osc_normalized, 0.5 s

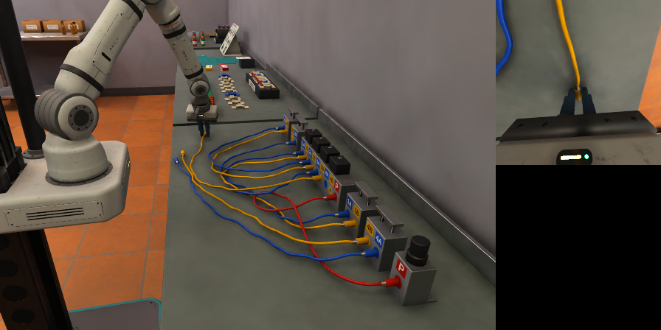R 438 400 867, 9 32 -94, -95 30 1, 13. Base. Camera 303 -938 1377, 20 88 -44, 98 -22 1

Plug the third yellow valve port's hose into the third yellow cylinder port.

[0.085, -0.074, 0.306, -0.001, -0.007, -0.246, 1.00, 0.000, 0.000, 0.000]
